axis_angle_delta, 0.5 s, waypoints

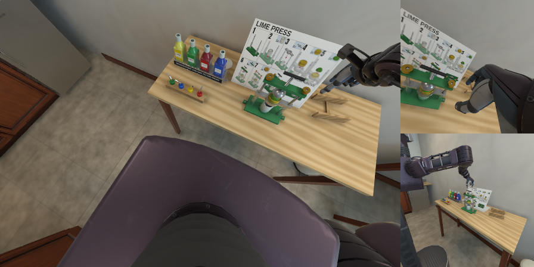R 517 -206 340, 3 9 -100, 95 -31 0, 28, tips 12 11 105, 13 68 105, 5 37 63, -8 34 56, -18 33 50. Base. Camera 97 21 681, 28 14 -95, 45 -89 0

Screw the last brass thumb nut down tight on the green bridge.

done
